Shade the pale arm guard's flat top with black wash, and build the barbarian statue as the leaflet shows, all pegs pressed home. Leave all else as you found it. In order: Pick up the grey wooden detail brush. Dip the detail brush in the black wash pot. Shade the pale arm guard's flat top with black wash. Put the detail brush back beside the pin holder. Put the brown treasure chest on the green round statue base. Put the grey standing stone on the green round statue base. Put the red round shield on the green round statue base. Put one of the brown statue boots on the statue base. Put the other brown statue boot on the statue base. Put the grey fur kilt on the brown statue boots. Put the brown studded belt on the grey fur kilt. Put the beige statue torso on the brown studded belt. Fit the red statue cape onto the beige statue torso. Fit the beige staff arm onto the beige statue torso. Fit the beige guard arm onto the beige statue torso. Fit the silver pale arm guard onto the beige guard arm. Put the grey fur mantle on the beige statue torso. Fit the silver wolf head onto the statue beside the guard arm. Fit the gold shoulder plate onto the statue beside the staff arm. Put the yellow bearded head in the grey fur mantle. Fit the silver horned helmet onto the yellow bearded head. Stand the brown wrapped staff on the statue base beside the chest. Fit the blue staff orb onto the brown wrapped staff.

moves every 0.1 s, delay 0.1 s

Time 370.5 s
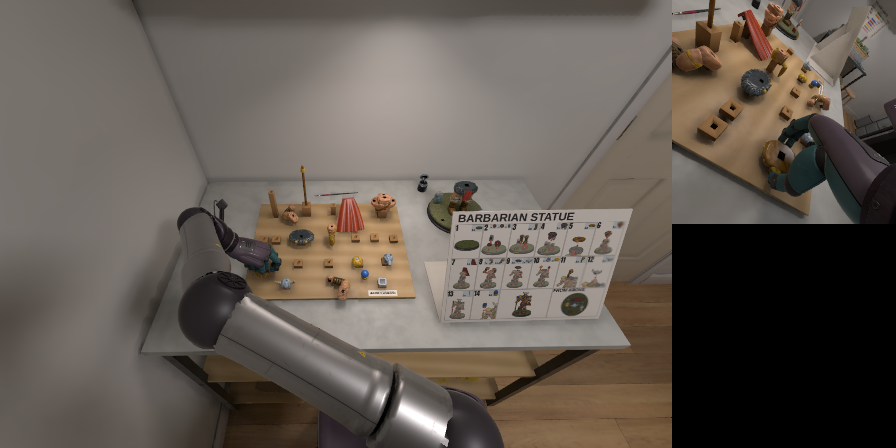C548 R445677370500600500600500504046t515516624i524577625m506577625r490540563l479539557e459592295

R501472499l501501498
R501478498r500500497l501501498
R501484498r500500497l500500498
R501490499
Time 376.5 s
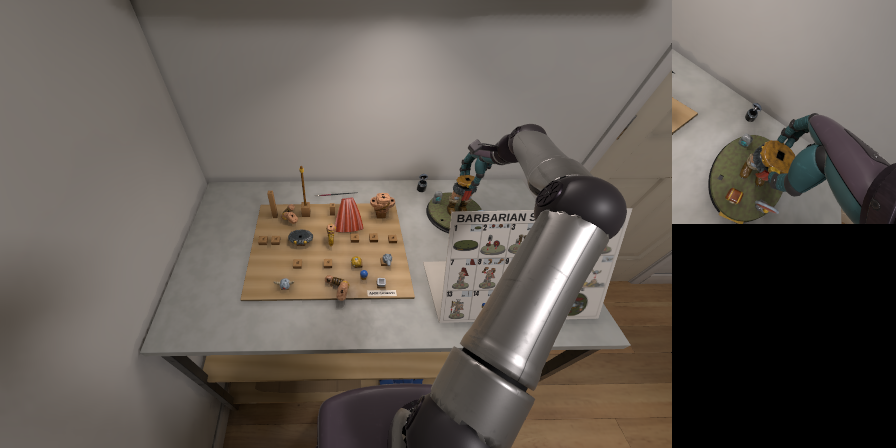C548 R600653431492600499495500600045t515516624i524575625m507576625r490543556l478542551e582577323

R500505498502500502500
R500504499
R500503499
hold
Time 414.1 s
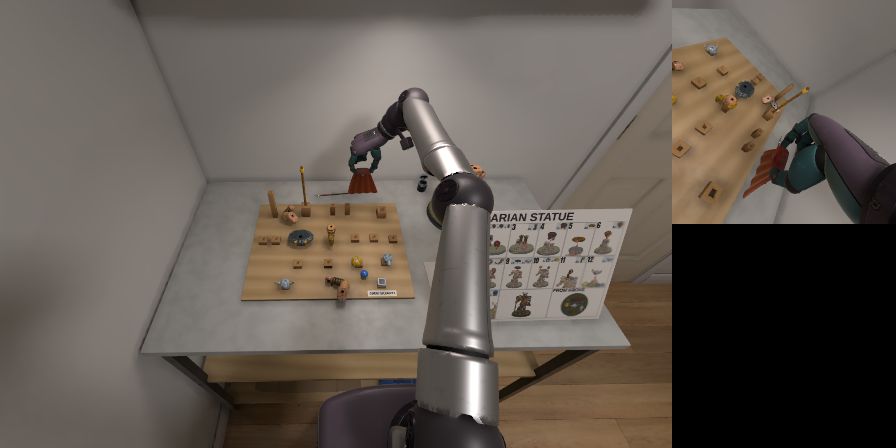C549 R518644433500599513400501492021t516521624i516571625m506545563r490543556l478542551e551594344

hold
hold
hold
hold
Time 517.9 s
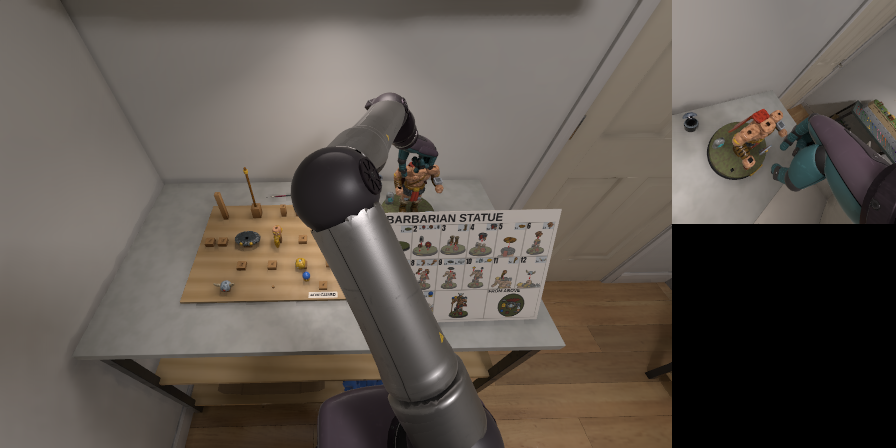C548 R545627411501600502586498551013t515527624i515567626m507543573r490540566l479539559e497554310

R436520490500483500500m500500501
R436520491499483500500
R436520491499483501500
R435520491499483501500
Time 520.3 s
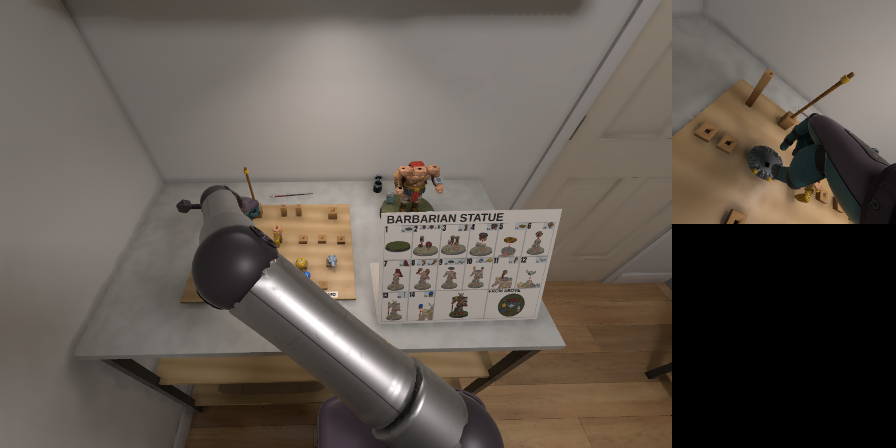C548 R432667398500600499498501600013t515527625i515567626m507543574r490540566l479539560e471574301

R501504499500499501500
hold
hold
hold
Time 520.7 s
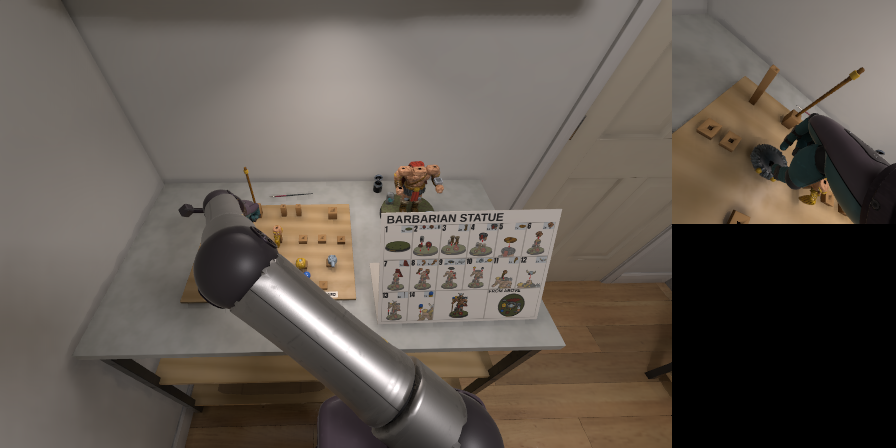C548 R432669398500600499497501600013t515527625i515567626m507543574r490540566l479539560e471574301

hold
Rt500495500i500505501m499500504
Rt500484502i501518502m499504521
Rt500471501i504529501m497525543
Rt500467498i508531498m499549546
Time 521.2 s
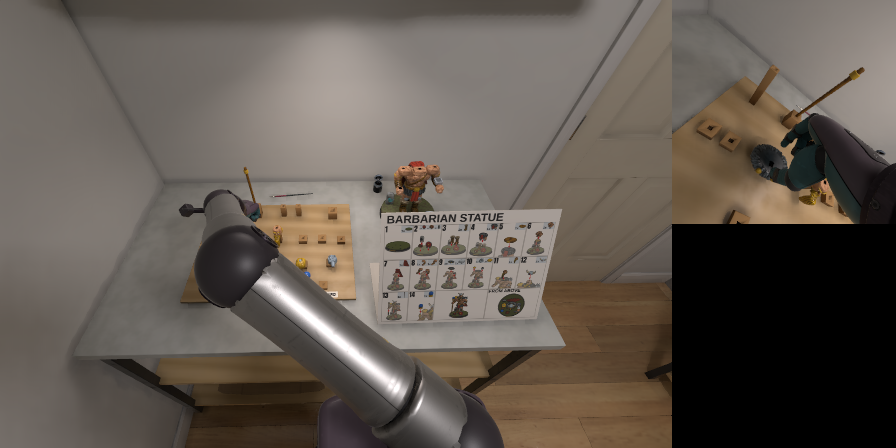C548 R432669398500600499497501600038t515512627i516584628m505547597r490540566l479539560e471574301

Rt501475496i506522496m498558528
Ri505510497m503537508
Rm502520500
hold
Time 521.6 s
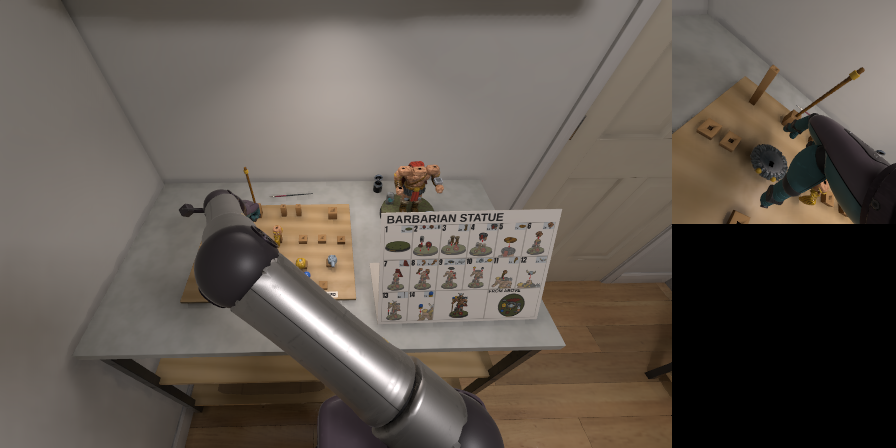C548 R432669398500600499497501600096t515488623i523602626m506604625r490540566l479539560e471574301

Ri501504499
hold
hold
hold
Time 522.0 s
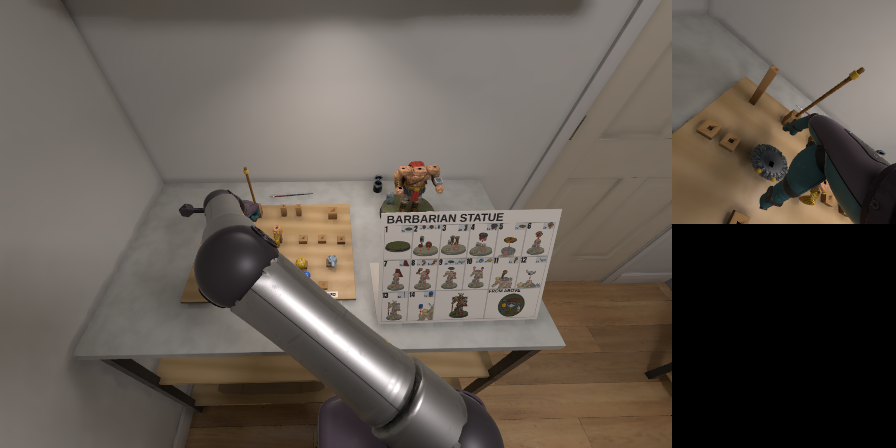C548 R432669398500600499497501600096t516488623i524605625m506606626r490540566l479539560e471574301

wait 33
Rt499513502i500491501m500492500
Rt499517502i500487501m500488500
Ri500488500m500489500
Rt500508500i500491500m500489500
Ri500496500m500495500
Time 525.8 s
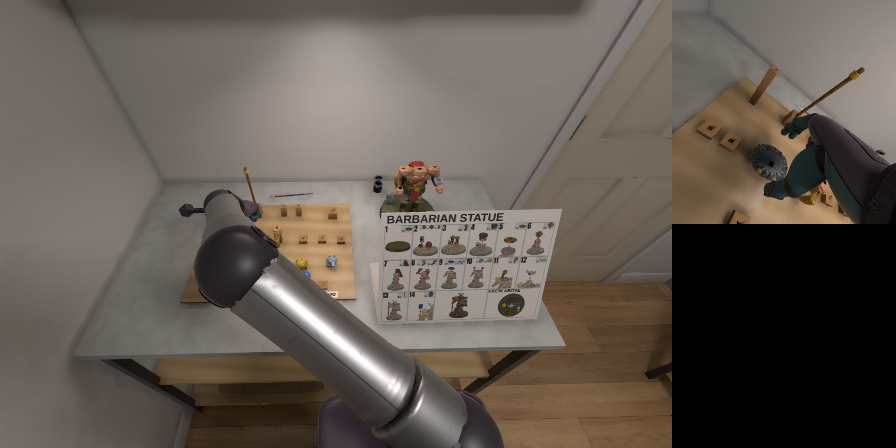C548 R432669398500600499497501600073t515504625i524591625m506593626r490540566l479539560e471574301

Ri500497500m500495500
Rt500502500i500500499m501500500
Rt500499500m500499500
Rt500503500i500498500m500498500
Rt500499500i500499501m500499500
R501500499t500504500i500497501m500498500
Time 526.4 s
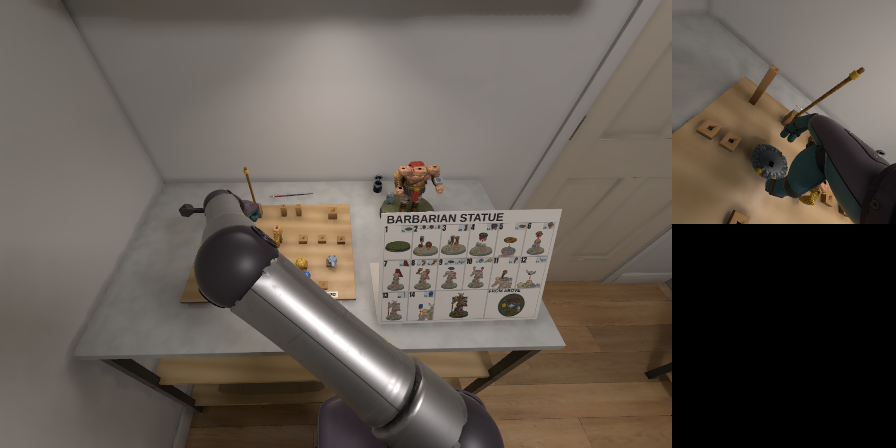C548 R432669398500600499497501600066t515507625i524587625m506588626r490540566l479539560e471574301

R502504499t500499500i500501500
R502509499501501500500
R502514499i500501500
R502517498
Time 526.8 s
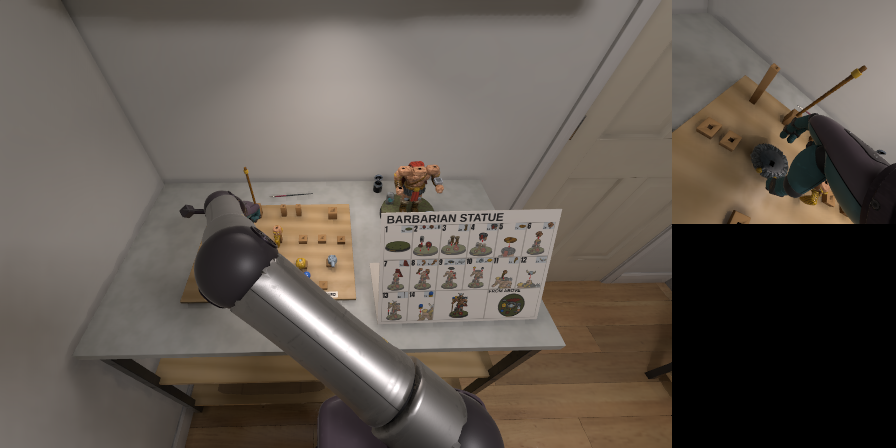C548 R432672398500600500498500600066t515506625i524588625m506587626r490540566l479539560e470576301

R501516499
R502514499
R501509499
R501505499
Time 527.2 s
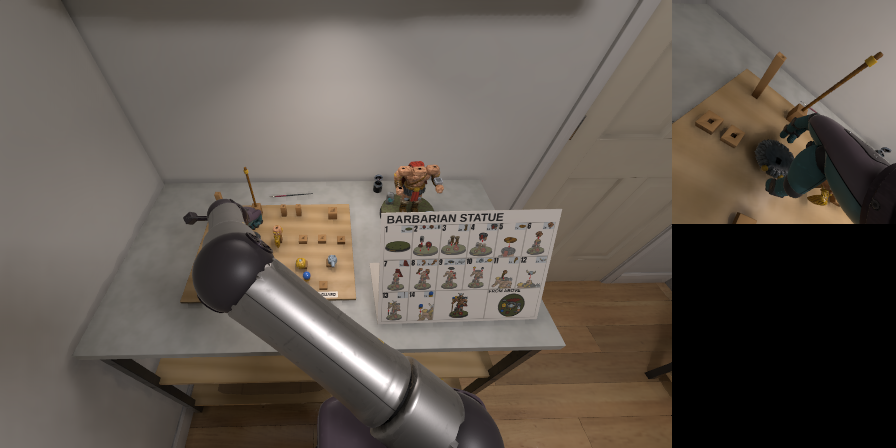C548 R432676398500600500498500600066t515506625i524587626m506587626r490540566l479539560e469579302

hold
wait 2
Rt500501500i500499500m500498500
Rt500503500i500497500m500495500
hold
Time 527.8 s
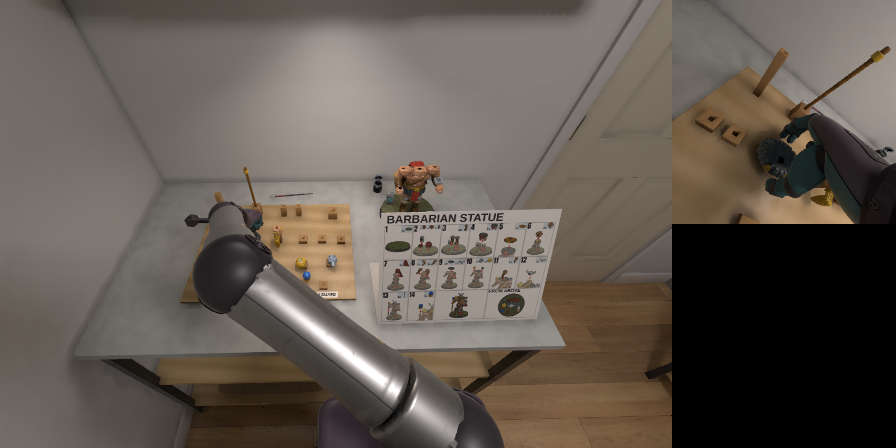C548 R432678398500600500498500600065t515506625i524587626m506586626r490540566l479539560e469579302

Rt500503500i500496500m500495500
Rt500503500i500496500m500495500
Rt500503500i500496500m500494500
Rt500503500i500496500m500494500
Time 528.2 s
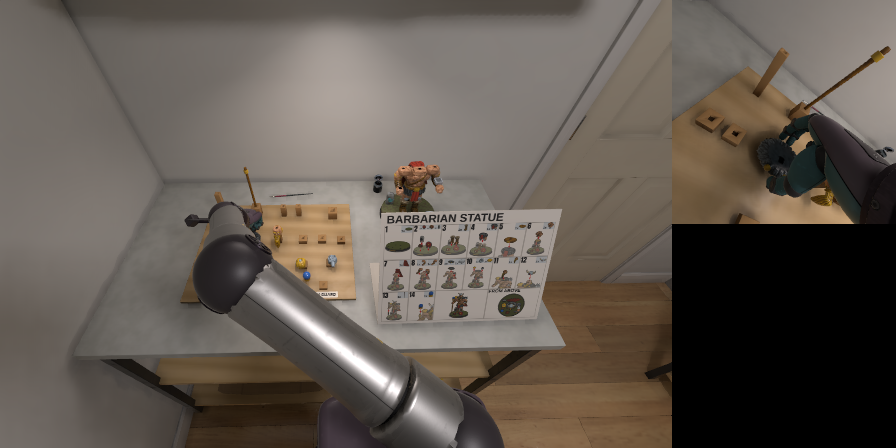C548 R432678398500600500498500600056t515510625i524582626m506580626r490540566l479539560e469579302

Rt500503500i500495500m500494500
Rt500504500i500495500m500500499
Ri500495499m500500499
Rt500499499i500494499
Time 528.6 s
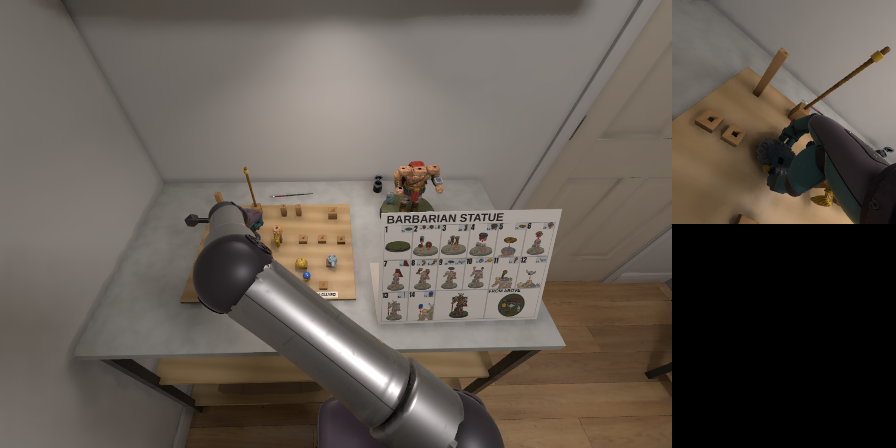C548 R432677398500600500498500600050t515513625i524577626m506578626r490540566l479539560e469579302

Rt500505499i500497499m500495499
Rt501513498i499494499m500492498r500500497l500500498
Rt501521497i499490499m500489498l501500497
Rr500500497
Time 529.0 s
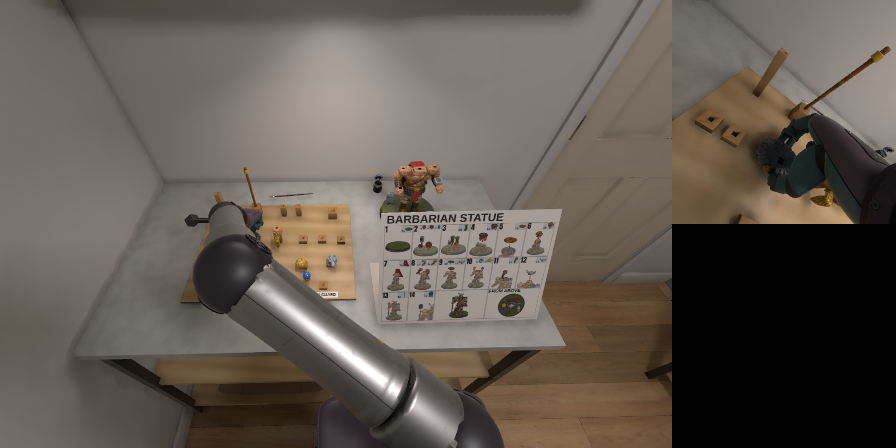C548 R432678398500600500498500600047t515514624i524576625m506576625r490540565l479539559e469579302

R501494499t501520497i499488498m500488498r500500497l501501497
R501488499m500488497r500500497
R501477499t502520497l500500498
R502467499r500500497l500500498
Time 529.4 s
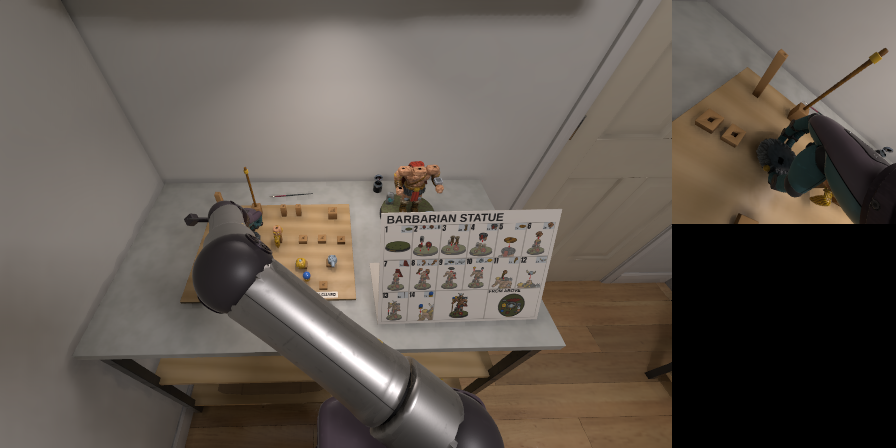C548 R432676398500600500498500600046t515515624i524575625m506576626r490540561l479540555e470577301

R509458501
R520453504r500501497l500501498
R534457508500499500500
R547465510
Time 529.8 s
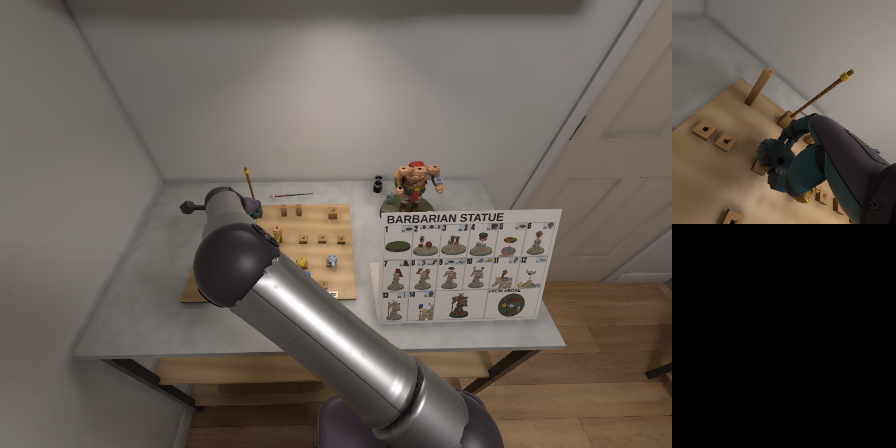C548 R436662399500600500498500600046t515514624i524575625m506575625r490540558l479540553e475567300

R557473512m499490497r500501499l500501498
R564476514
R567477515
R568478516500499501500r500501499
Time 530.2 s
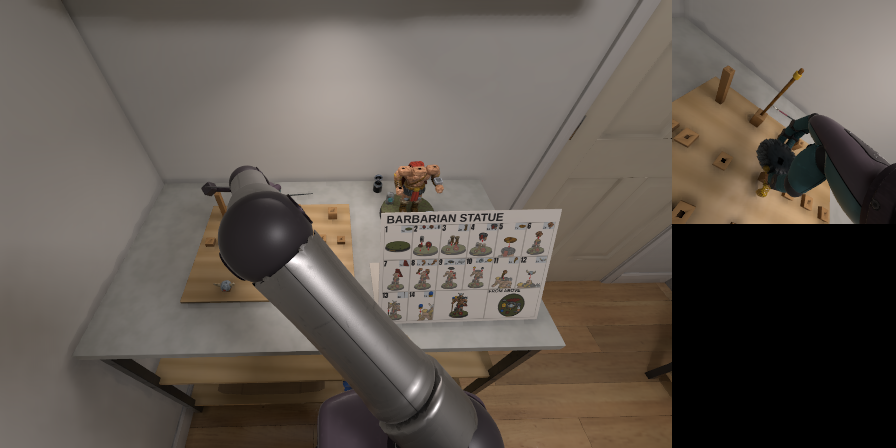C548 R457652404500600500497500600046t515514624i524575625m506575625r490542557l478542551e487557303

R568478516
R569478516
R569478515
R569479515
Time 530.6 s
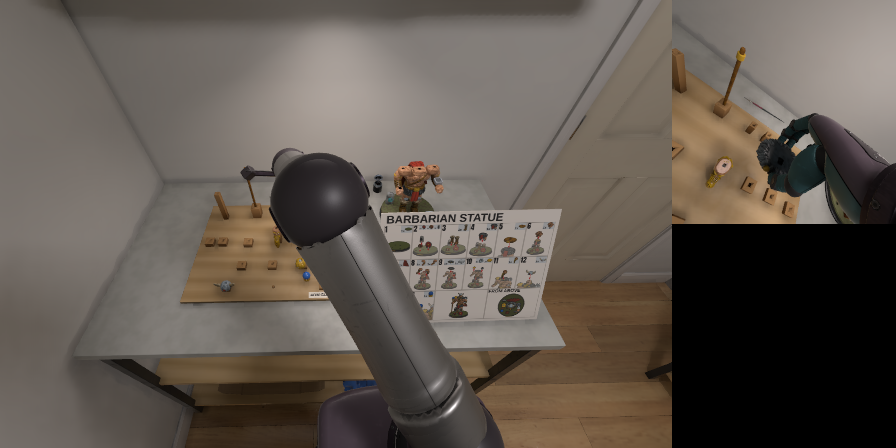C548 R479645409499600500496500600046t515514624i524575625m506575625r490542556l478542551e502549307

R568479515500499500500
R568479515
R569478516500499501500
R569478516
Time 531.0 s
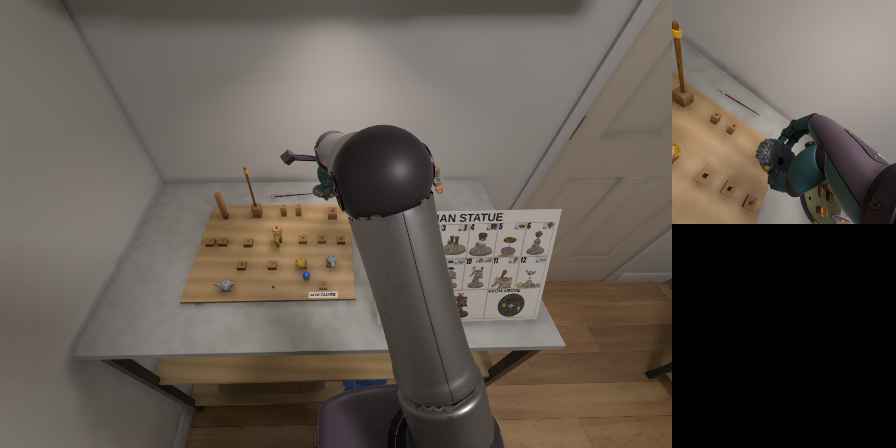C548 R499639414499600500496500600046t515514624i524575625m506575625r490542556l478542551e518545310

R569478516
R568478515
R568478515501499501500
R569479515
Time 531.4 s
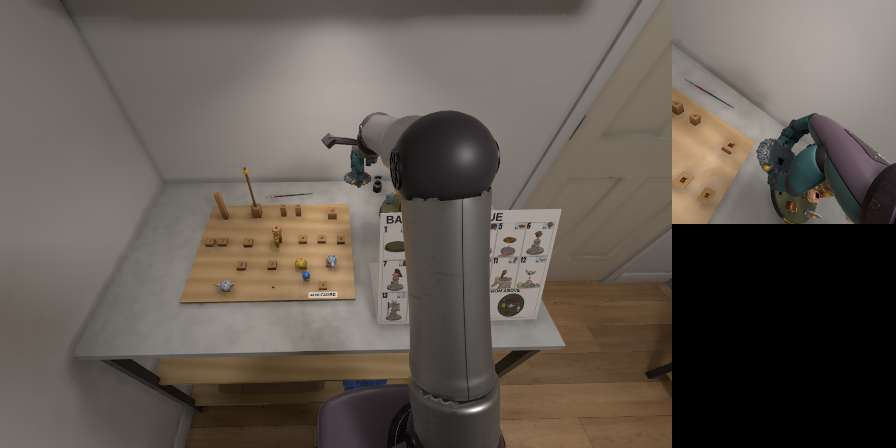C548 R521632419498600500495500600045t515514624i524575625m506575625r490542556l478542551e532544312

R569479515
R569479516
R565479515
R561480514500499500500
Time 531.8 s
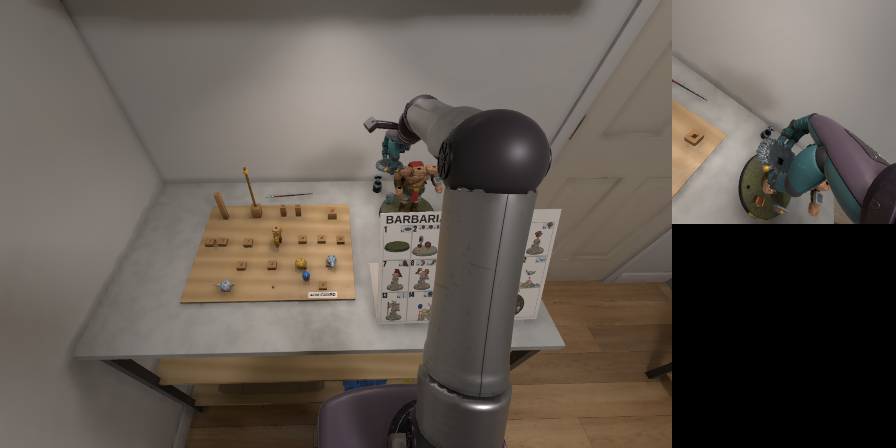C548 R547625426498600500494500600045t515514624i524575625m506575625r490542556l478542551e544545314

R551487511e522512511
R539495508
R524506504
R512513502
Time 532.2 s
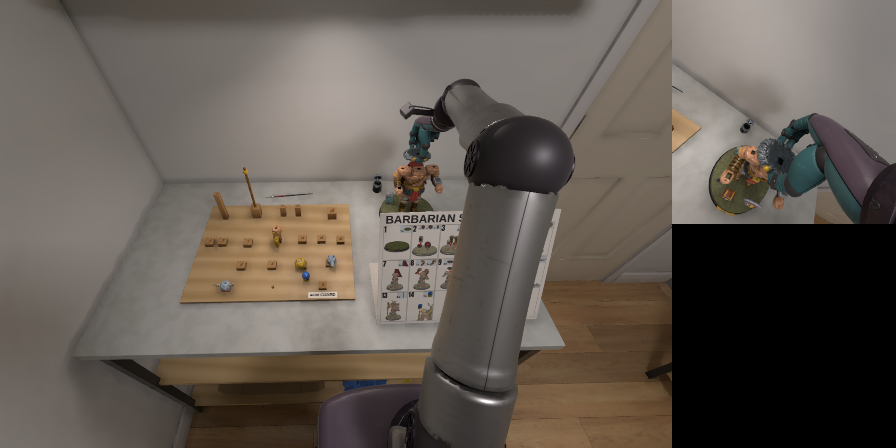C548 R561622429498600500493500600045t515514624i524575625m506575625r490542556l478542551e550549318

R504515500
R501512499501500500500
Rt500521496r499501500
hold
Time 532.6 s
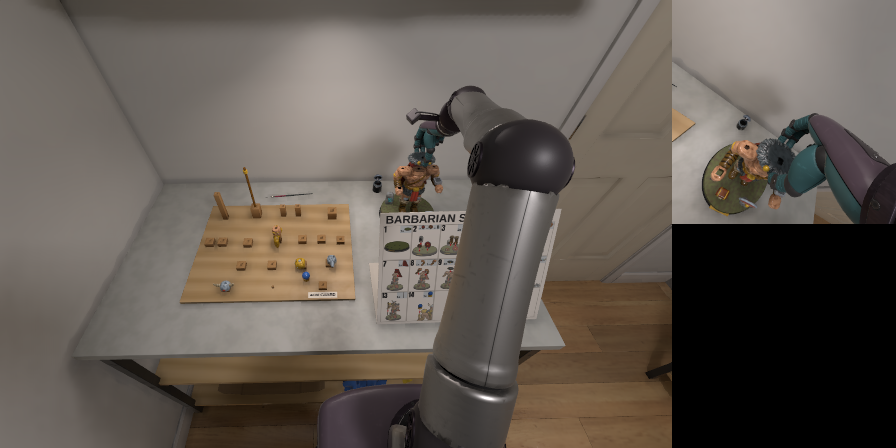C548 R559628431498600500493500600045t515514624i524575625m506575625r490542556l478542551e548552320

hold
hold
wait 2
R499500499
hold
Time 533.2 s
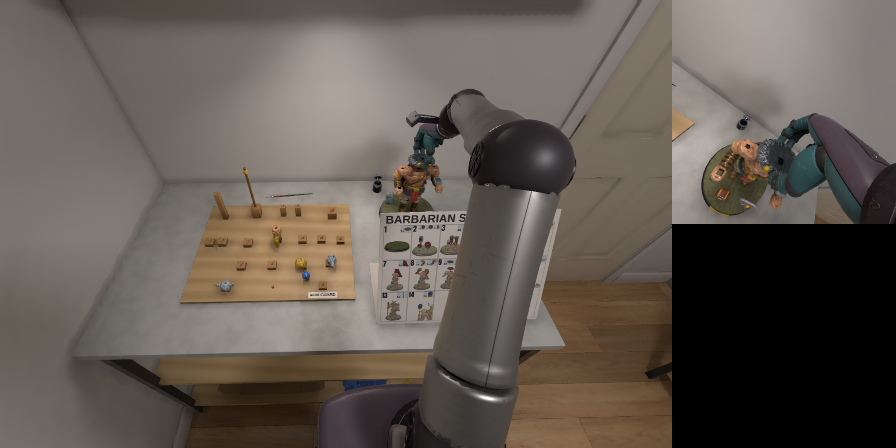C548 R559629431498600501493499600045t514514624i524575625m506575625r490543556l478542551e548552320

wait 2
R500500499t502521496m501490497
R499501500500501499500
R499503500500502498500
R498503501500502497500
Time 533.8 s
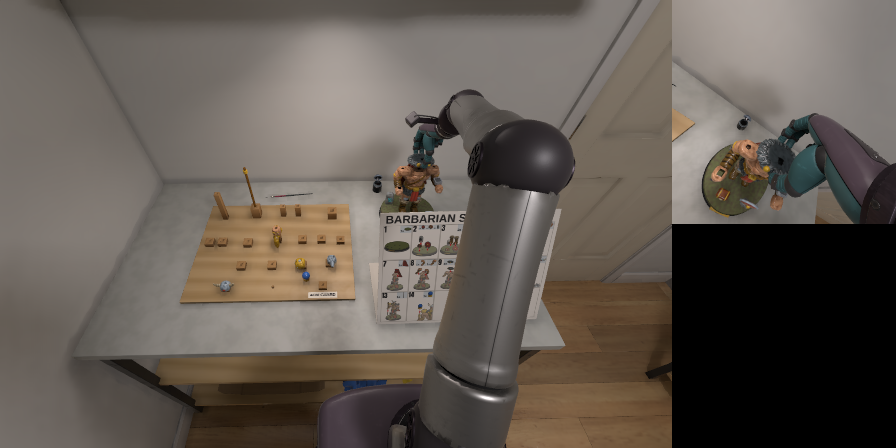C548 R558629431498600501493499600045t514515624i524575625m507575625r490543556l478542551e548552320

R499503500
R499501500
hold
hold
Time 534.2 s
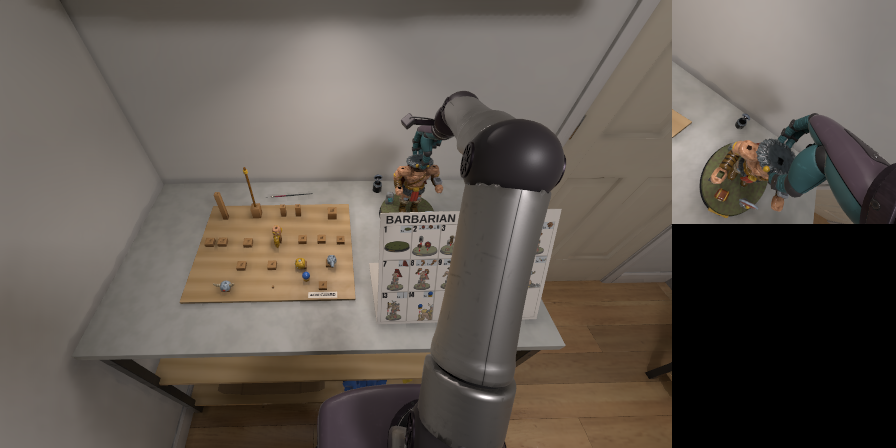C548 R558630431500600501495499600045t514515624i524575625m507575625r490543556l478542551e546552321

Rt503521496i498489498
R500500500501501499500
hold
hold
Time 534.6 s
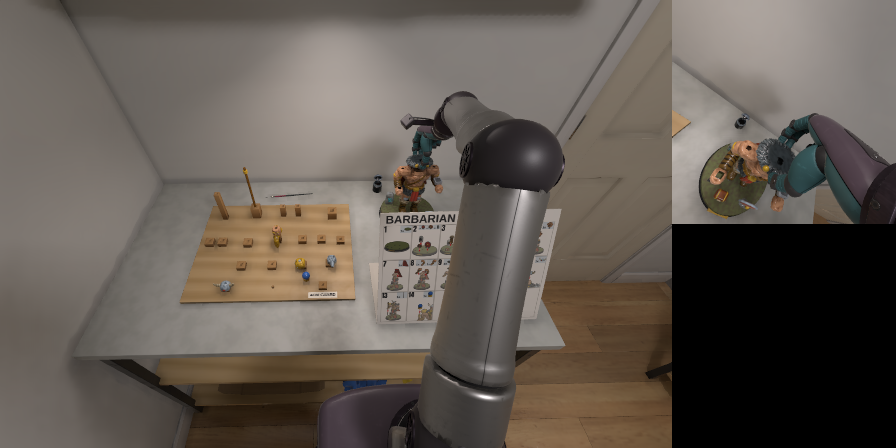C548 R558630432501600501495499600045t516514624i524575625m507575625r490543556l478542551e546552321

R500500499
R500501499
hold
R500502499
hold
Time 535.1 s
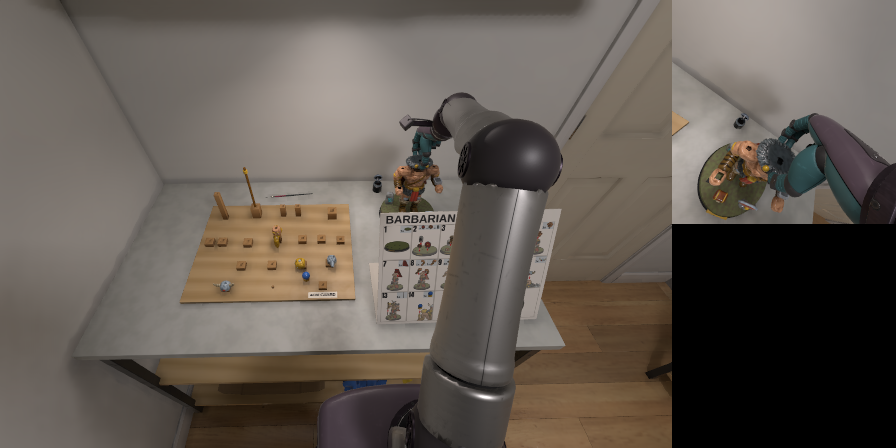C548 R558631432501600502496499600045t516514624i524575625m507575625r490543556l478542551e546552321

R500502499
R500502499
R500499499
hold
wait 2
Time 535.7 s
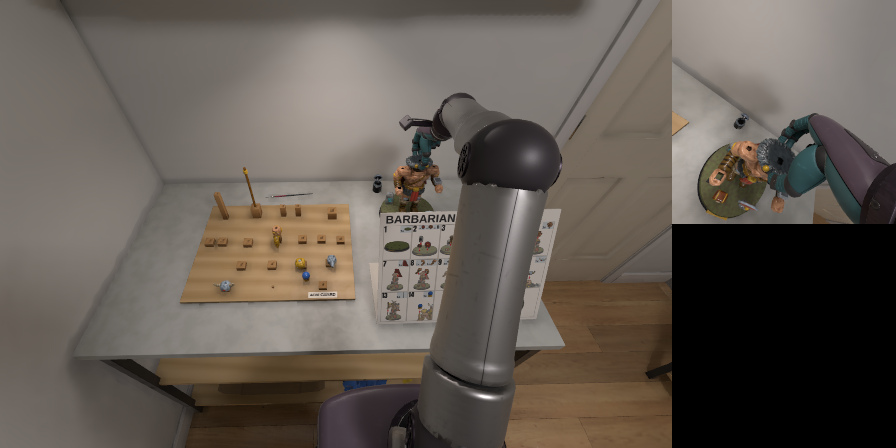C548 R561629431501600501496499600045t516514624i524575625m507575625r490543556l478542551e549551320

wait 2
R500497498
R500495498
R500494499
R500495499
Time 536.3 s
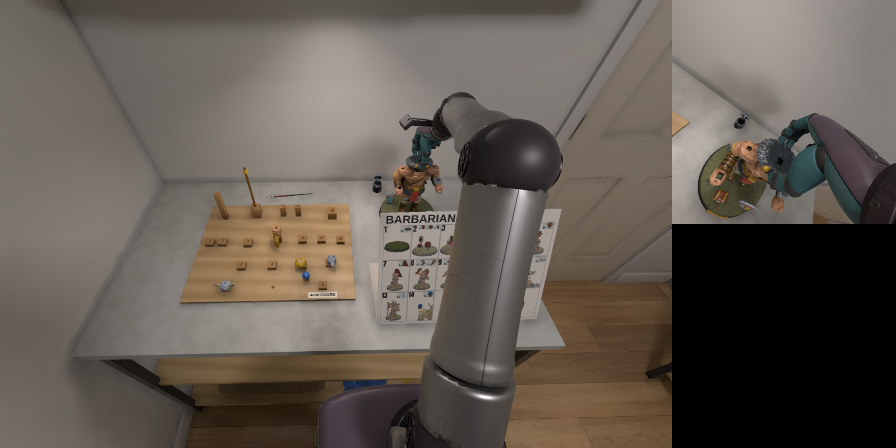C548 R558630432501600501496499600041t516517624i523573625m507573624r490543556l478542551e546552320

R500498499t500509499m499494500
Rt499499501i501498500r500500501l501500501
Rt498495502i501499501m500499502r500499502l501499503
Rt499497501i501499501m500499501r500499503
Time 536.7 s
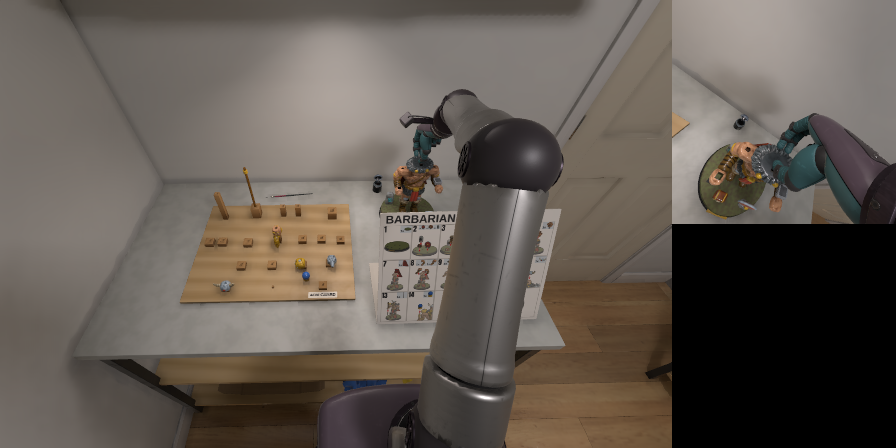C548 R561627431501600501496499600018t517531622i523564624m506564624r490543557l478542551e548550319

Rt499499501i500498501m500498501r500499503l500499503
Rt500502500i500497500m500497500
Rt500501500i500499500m500499500r500500502
Rt500497500i500504500m500504500r500499503l500500502
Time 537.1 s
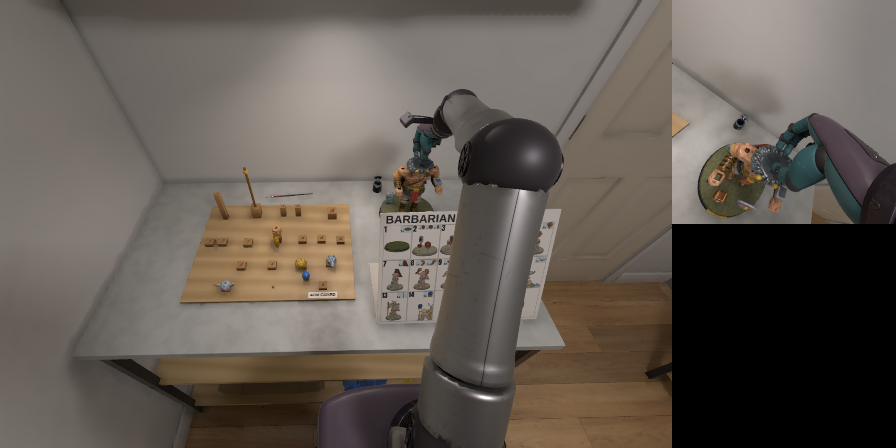C548 R561627430501600501496499600020t516529623i523563625m506563625r490542561l478540555e548550319

Rt499492501i500509500m500509500r500498504
Rt499491501i500510500m500511500r500499504
Rr500499503l500500502
Rr500500502
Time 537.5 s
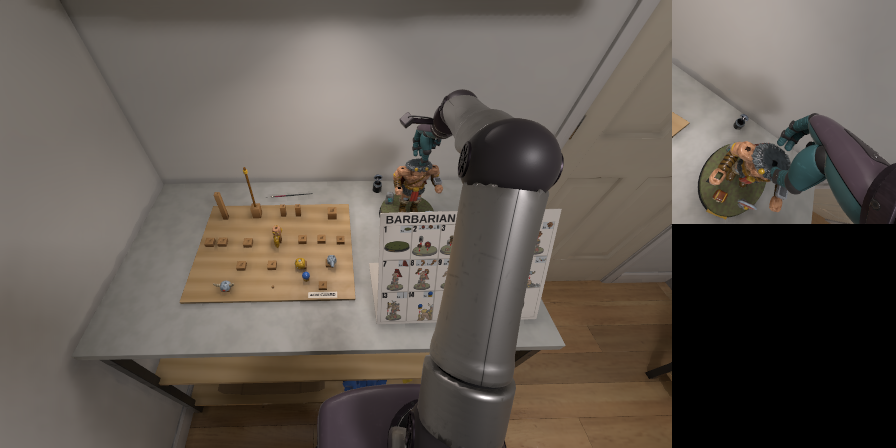C548 R558629432501600501496499600038t515520624i523573625m506574625r490540565l478540557e545552320

hold
Rl501500501
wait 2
R500498499l500499501
R500495499
R500492499
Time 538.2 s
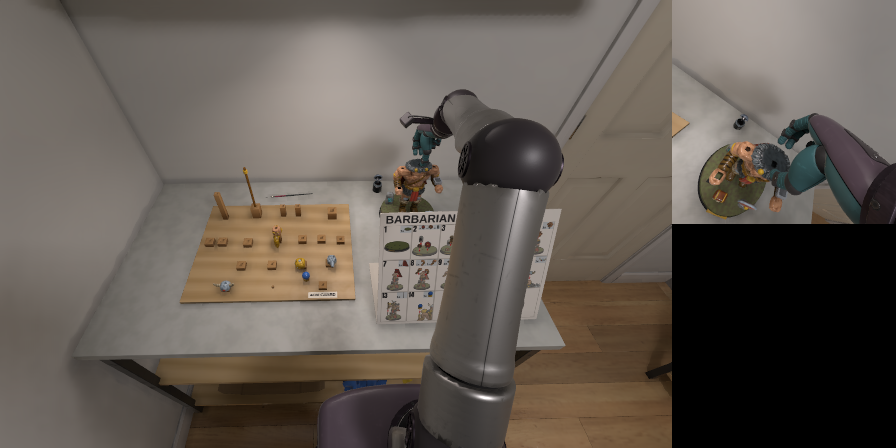C548 R558629432501600501496499600040t515519624i523574625m506575625r490540566l478539559e545552320

R500490499
R500491499
R500492499
hold
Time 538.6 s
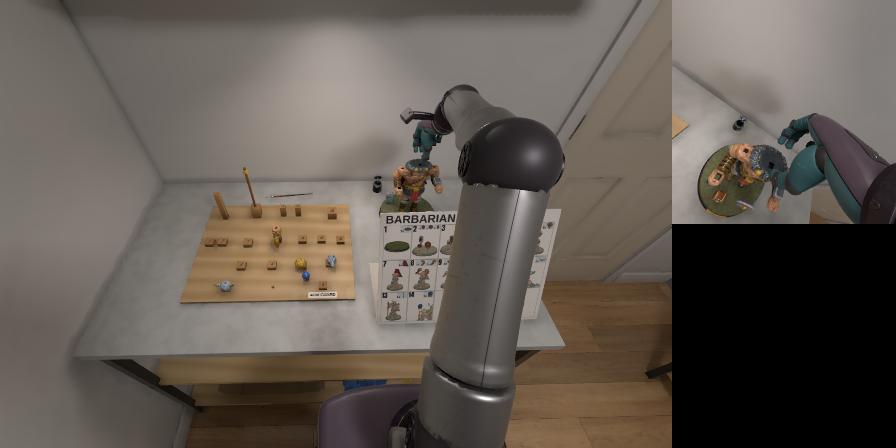C548 R558626432501600501496499600040t515519624i523574625m506575625r490540566l478539559e545551320

hold
R501498499
hold
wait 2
R500502497t500506500i500495500m500495500
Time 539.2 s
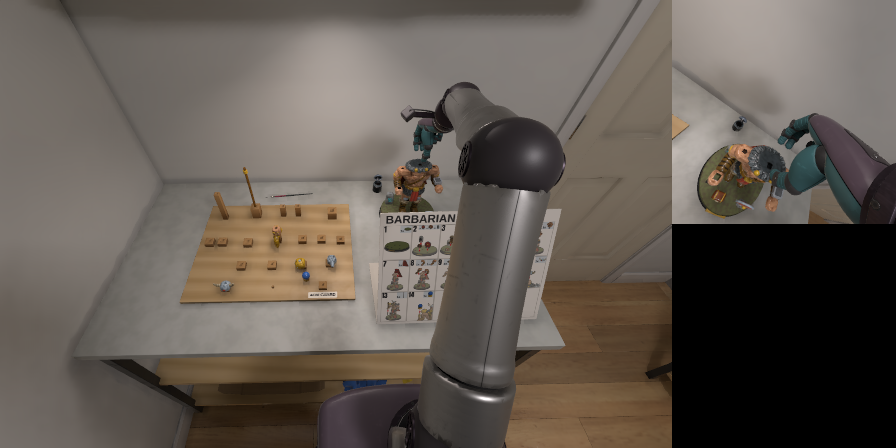C548 R558625432501600501496499600040t515520624i523574625m506575625r490540566l478539559e545551320

R501505496t500512500i500489500m500489500
R501508494m500489500
R501509494t500501500i500501500m501500500
R501508495t501507498i500498499m500498499r500500499l501500499
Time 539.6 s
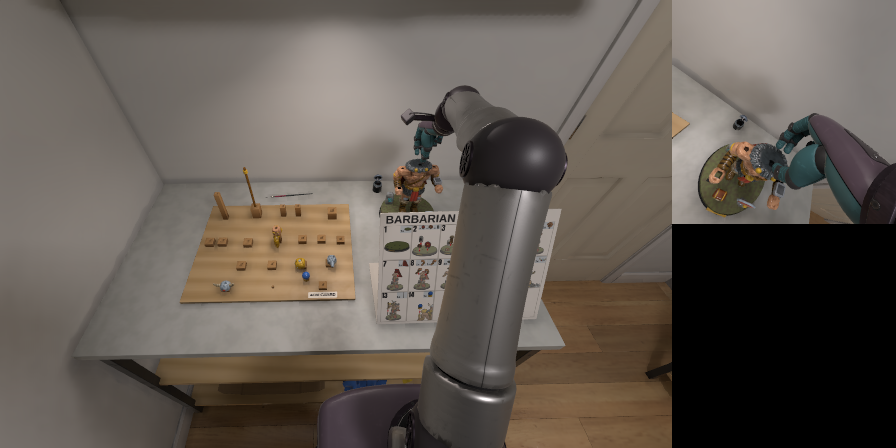C548 R558628431501600501496499600020t515530624i524565625m506565625r490540566l478539559e546551319

R501505496t501500500i500500501m500499500r500501500l501500501
Rt501508498i500494499m500494499r500500499l501500499
R500501498t501512496i499493498m500493498r500500497l500500498
Rt500500501i500497500m500498501r500500501l500500501
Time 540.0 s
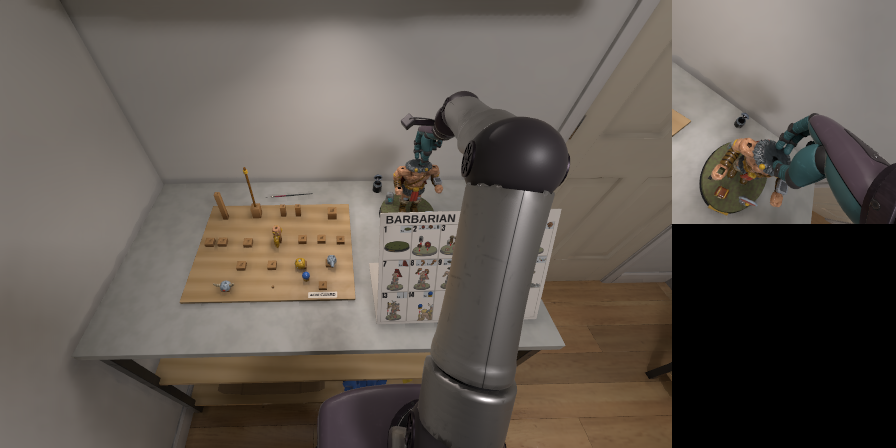C548 R558629430501600501496499600006t516539621i523560624m506560623r490540564l479539558e546551319

Rt500499501i500500501m500501501r500500501l500500501
Rt499493503m500501502l500500502
Rt500502500i500499500m500497500
R500500499t499498501i500500501m500499500
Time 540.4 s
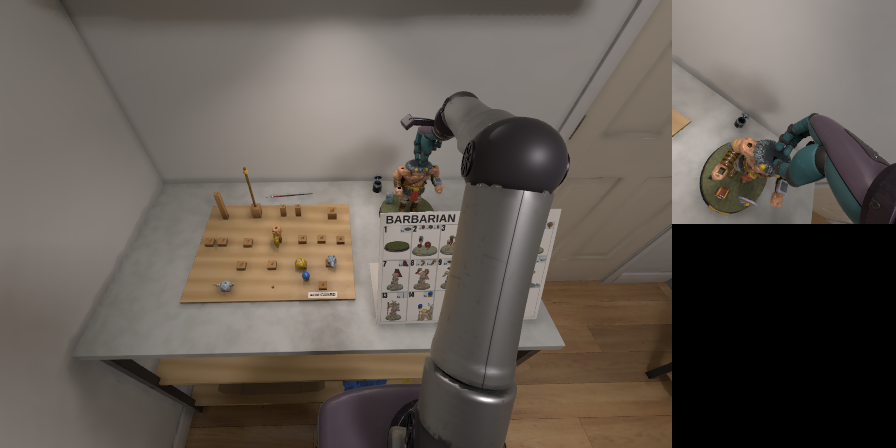C548 R558629430501600501496499600010t515535624i523561625m506560625r490540566l478539559e546551319

R500502499
R500503499i500501500m500502500
R500503498
R501502498t500499500
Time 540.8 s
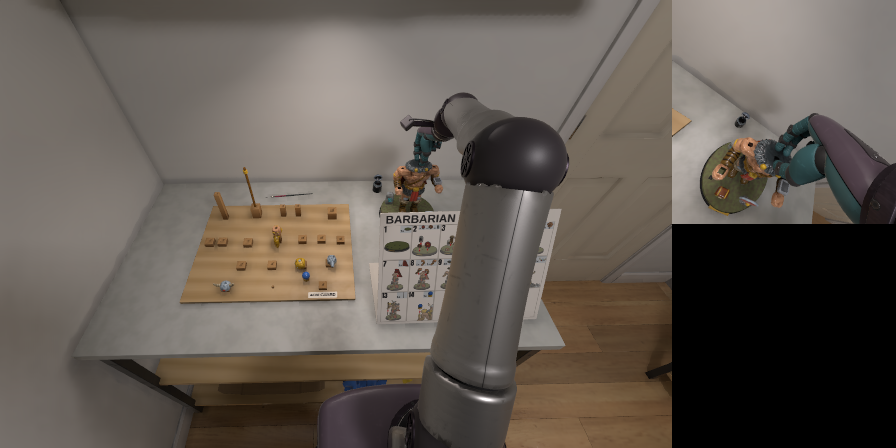C548 R561629429501600501496499600013t515533624i523561625m506561625r490540566l478539560e549549318

R501502499
hold
R500502499
R500502499
R500503499m500500501
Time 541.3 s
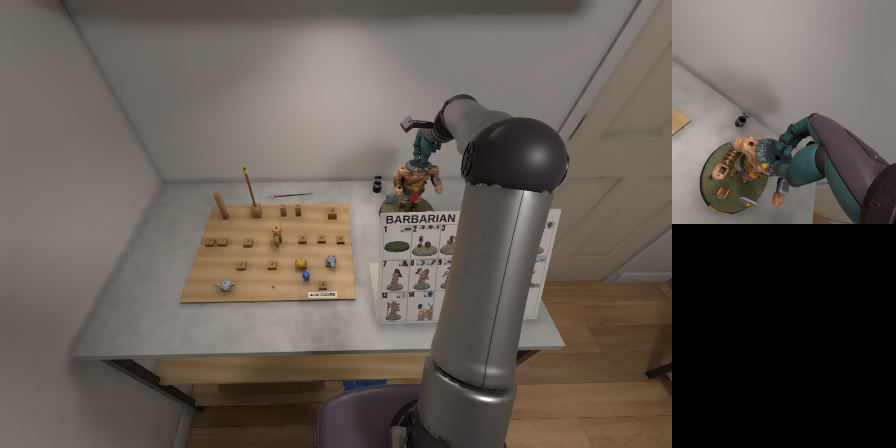C548 R562629429501600502496498600014t515532624i523561625m506561625r490540566l478539560e549549318

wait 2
R500499499i501500501m500501501
Rt501501500
R500500498500500500500m500502501
hold
